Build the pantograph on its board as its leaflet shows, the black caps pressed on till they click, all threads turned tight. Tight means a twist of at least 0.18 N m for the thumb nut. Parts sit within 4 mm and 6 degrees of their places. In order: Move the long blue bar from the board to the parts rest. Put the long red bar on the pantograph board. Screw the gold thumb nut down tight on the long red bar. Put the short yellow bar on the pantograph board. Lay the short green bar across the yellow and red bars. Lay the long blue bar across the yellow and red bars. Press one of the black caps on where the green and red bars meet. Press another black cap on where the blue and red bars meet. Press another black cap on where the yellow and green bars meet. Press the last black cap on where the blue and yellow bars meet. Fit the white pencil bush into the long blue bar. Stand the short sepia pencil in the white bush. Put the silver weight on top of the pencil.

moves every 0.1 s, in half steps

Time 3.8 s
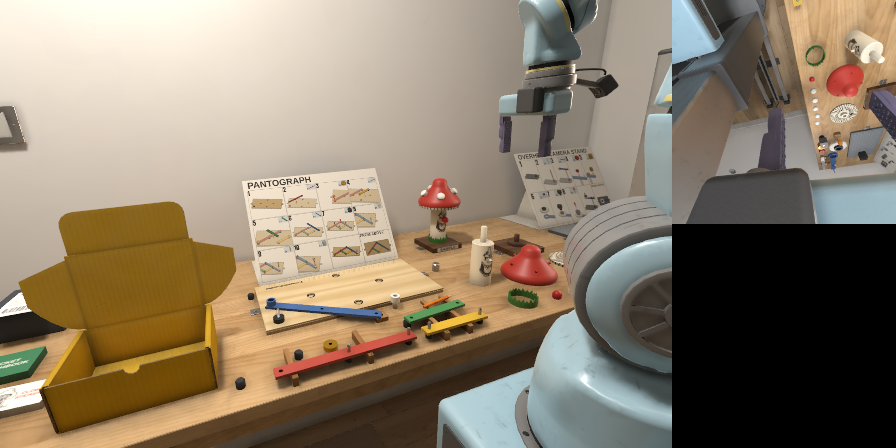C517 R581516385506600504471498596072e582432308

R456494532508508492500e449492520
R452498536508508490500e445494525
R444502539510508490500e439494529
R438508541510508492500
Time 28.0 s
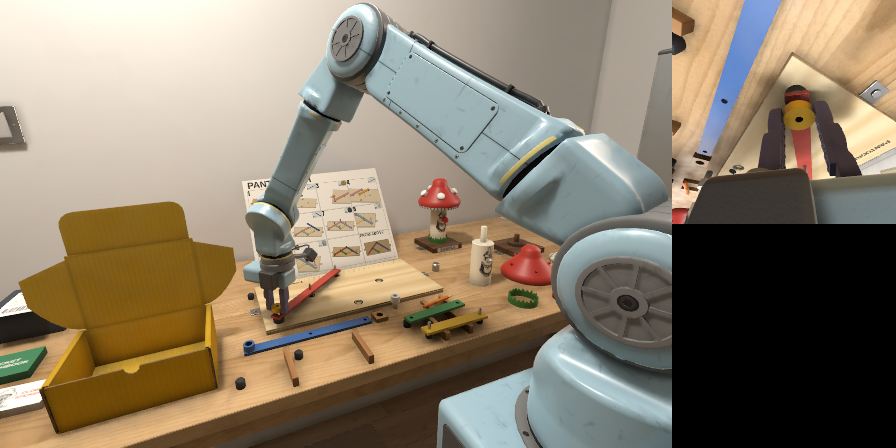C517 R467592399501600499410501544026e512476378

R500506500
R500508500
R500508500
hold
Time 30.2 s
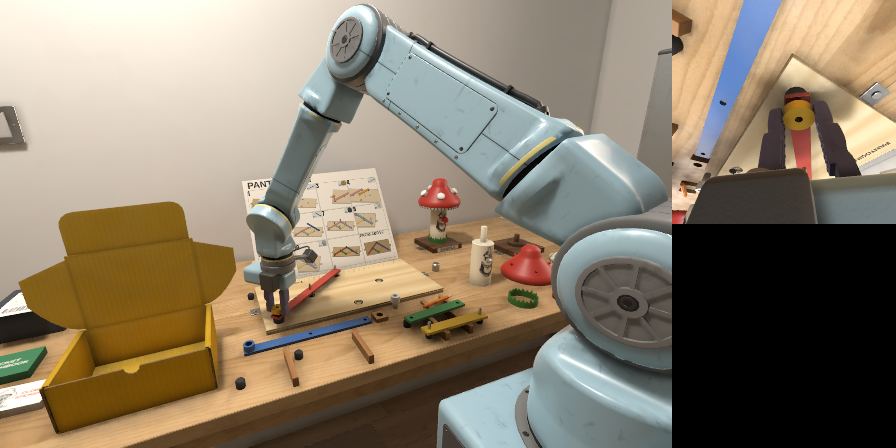C517 R467593399500600500410500544025e512476378

R504506496
R502508494
hold
R500506494
hold
R498508494
R496508494
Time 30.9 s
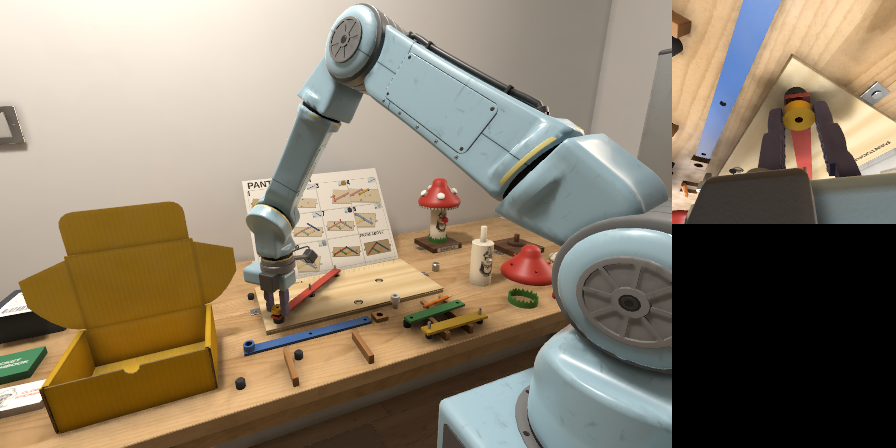C517 R467593399500600500410500544025e512476377

R494506496
hold
R494506498
R494506500
R492506502
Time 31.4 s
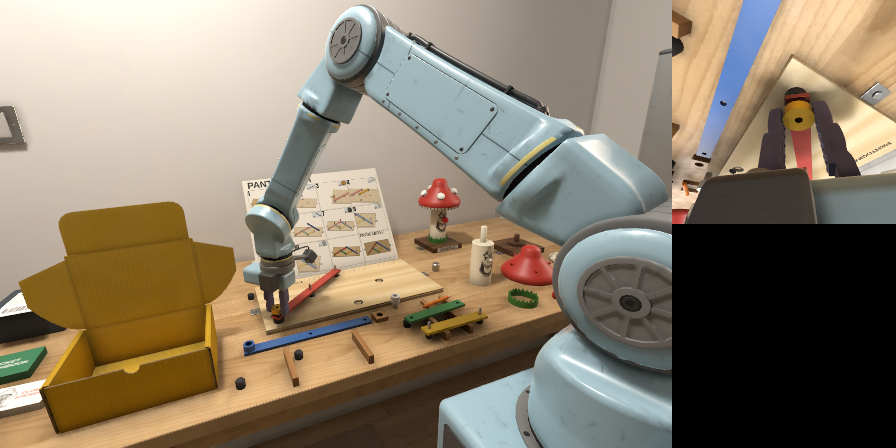C517 R467593399501600500410501544025e512476378

R494506502
R494506504
R498506504500502502500
R500506502500504502500
R504506500500504500500
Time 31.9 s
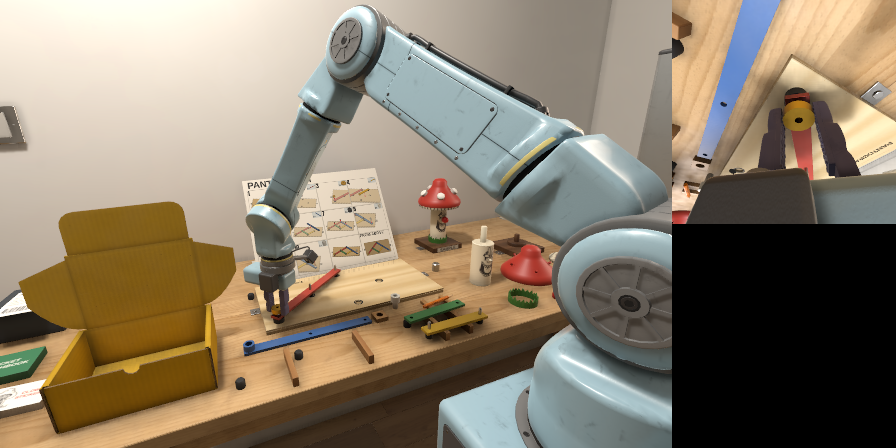C517 R467593399500600499411501546025e512476378

hold
R506506498500502500500
hold
R504506498
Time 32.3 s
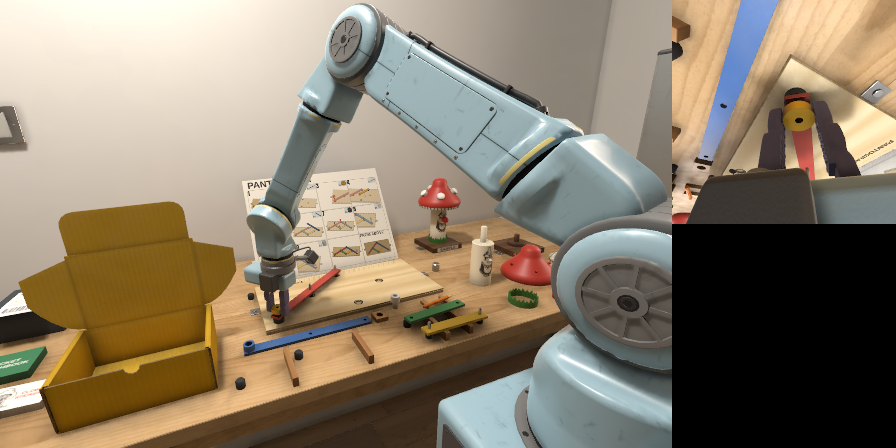C517 R467593399499600500412500547025e512476377

R502506500
R502508500
hold
R502508500498502498500
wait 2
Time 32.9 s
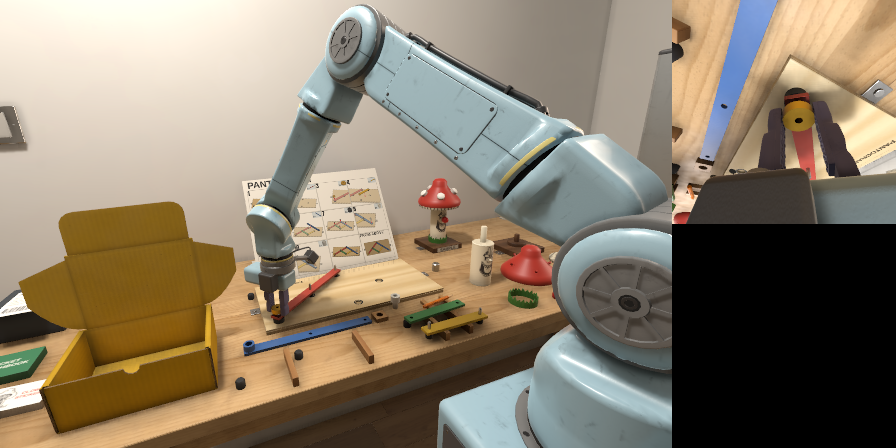C517 R467593399500600499412500548025e512476378

R504506500
hold
R506506500
R508506498
R510508498
R512508497
R512506495
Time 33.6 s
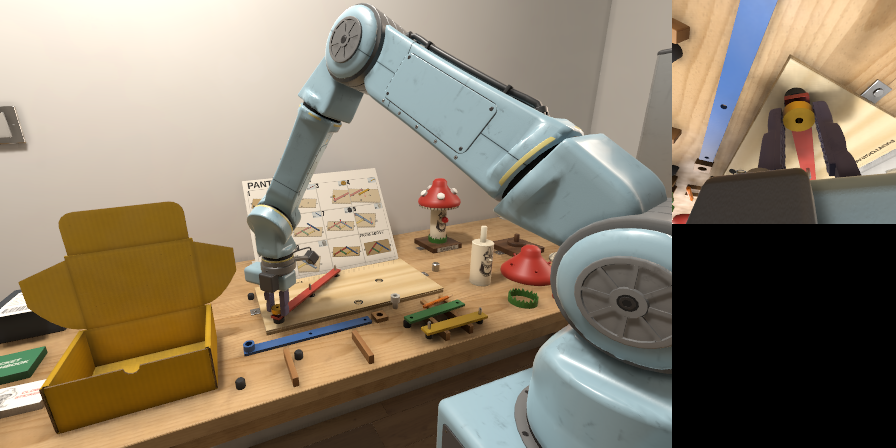C517 R467593399499600500412499548025e512476378

R510508494500502498500
R504508496
R502508498498500500500
hold
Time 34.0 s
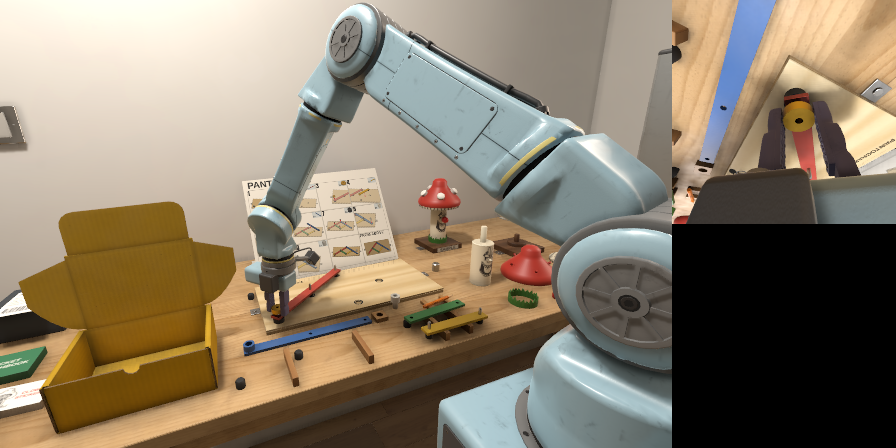C517 R467593399498600500412498548025e512476377

R498508502500500500500
R500504502
R504502502500500500500
R504502500
R506504500
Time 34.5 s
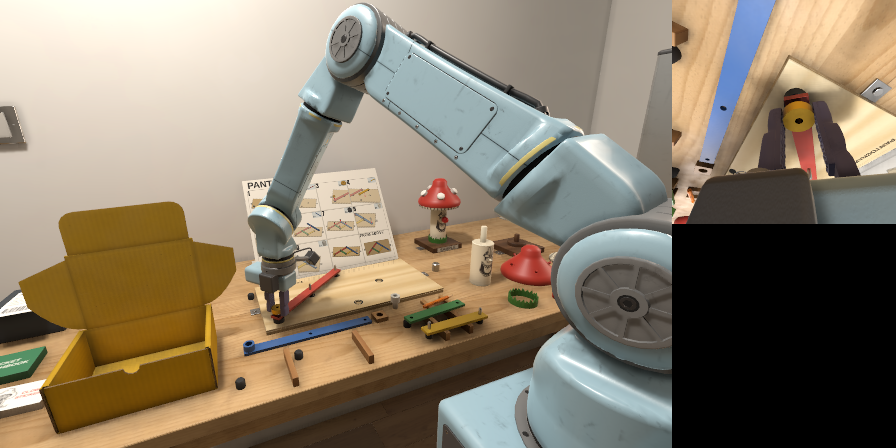C517 R467593399498600500413498549025e512476377

hold
R510506500
R512506497
R510506496
R504508500
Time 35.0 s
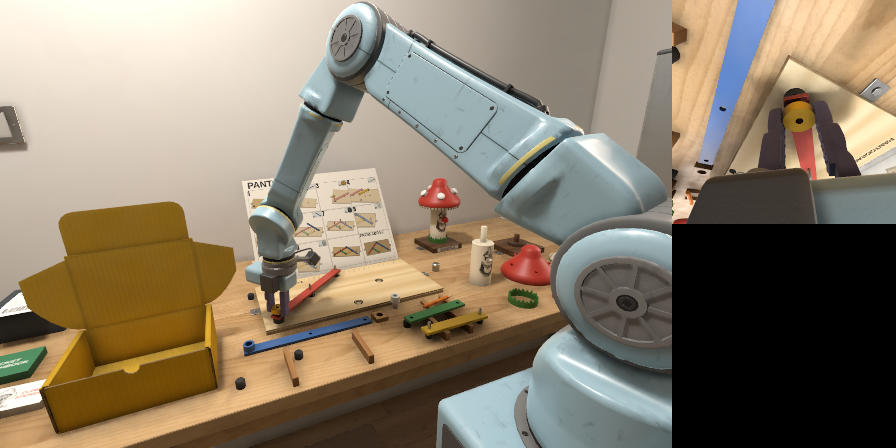C517 R467593399497600501413497548025e512476377

R502508500
R502510500500502498500
R502508500
hold
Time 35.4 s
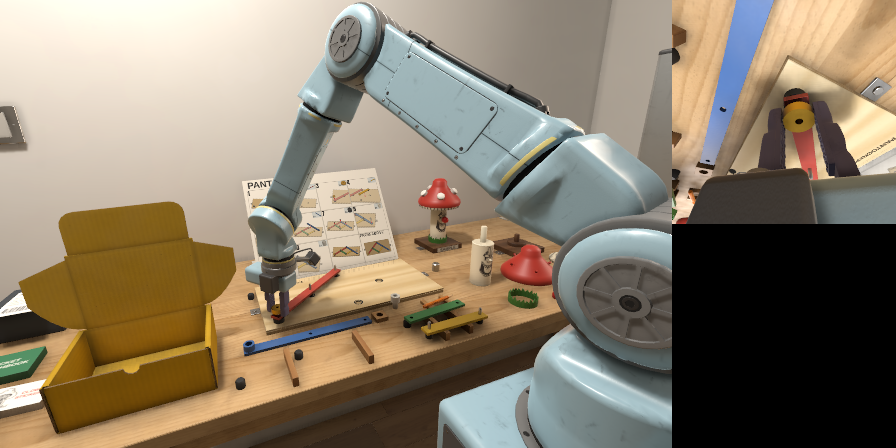C517 R467593399498600501413497550025e512476377

R502506500498500500500
hold
hold
R502508498500500500500
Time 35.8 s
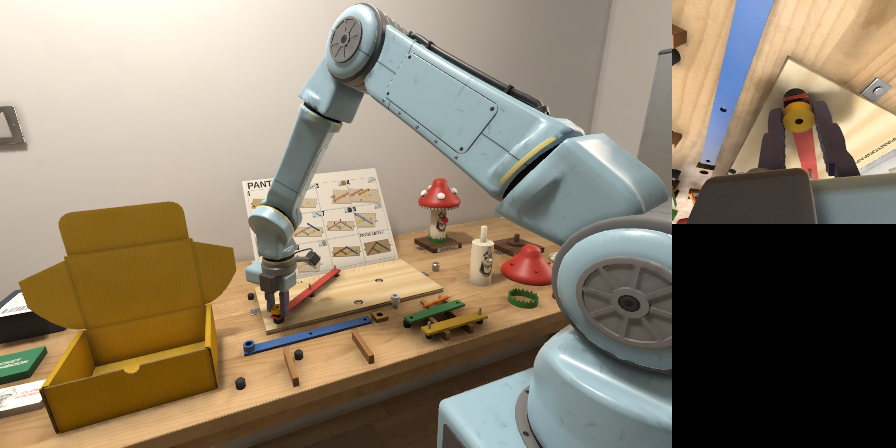C517 R467593399497600500413498550025e512476377

R504508496
R506506492
R508506490
R509508488
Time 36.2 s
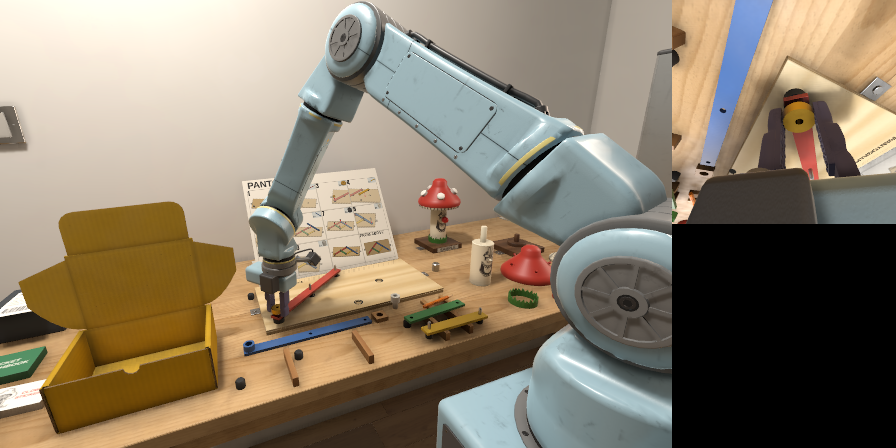C517 R467593398497600501414496550025e512475377

R507508488498500498500
R504508494
R504508498
R502508500
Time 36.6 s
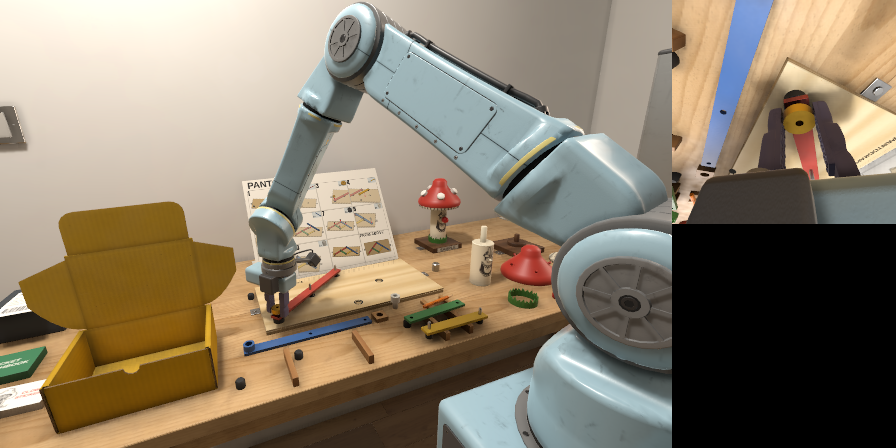C517 R467594398497600501414497551025e512476377

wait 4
R502506500
hold
hold
R500506498
hold
R500508498
hold
R500506498
R498506498
R498506496
R496506496
R494506496
R492506494
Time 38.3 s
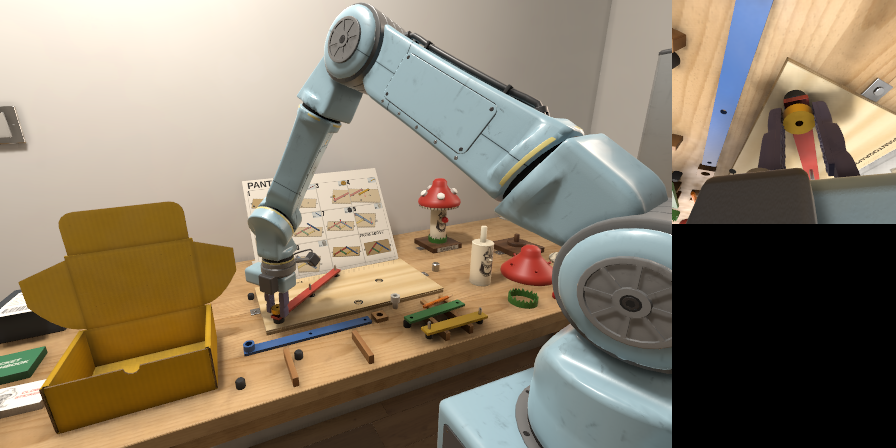C517 R467594398498600501414498551025e511476377

R490506494
R486506495
R498500500500500500500
hold
